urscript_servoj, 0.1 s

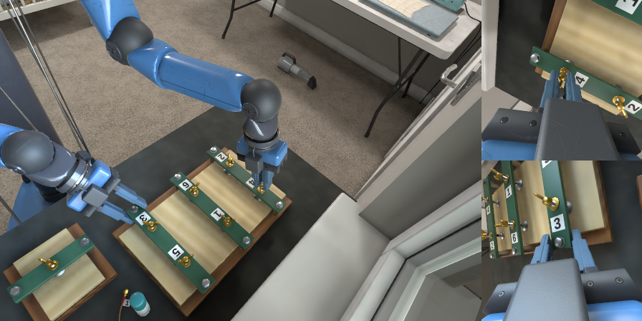R joints -37 4 90 5 -48 36, 503 123 912, 53 49 -69, 14 -85 -50, 33. L joints 18 26 76 0 -88 -87, 622 387 949, 25 7 -97, -90 -35 -26, 12. Torso joints 776. Base. Camera 823 53 1521, -39 46 -80, 62 77 14
servoj([-0.6473, 0.0666, 1.5732, 0.0960, -0.8331, 0.6349]) # right
rq_move(165) # right
servoj([0.3080, 0.4580, 1.3349, 0.0056, -1.5339, -1.5133]) # left
rq_move(221) # left
set_torso([0.776])
set_base([0.000, 0.000, 0.0000])

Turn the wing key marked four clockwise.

servoj([-0.6487, 0.0687, 1.5718, 0.0894, -0.8371, 0.6367]) # right
rq_move(191) # right
servoj([0.3036, 0.4582, 1.3331, -0.0048, -1.5315, -1.6095]) # left
rq_move(152) # left
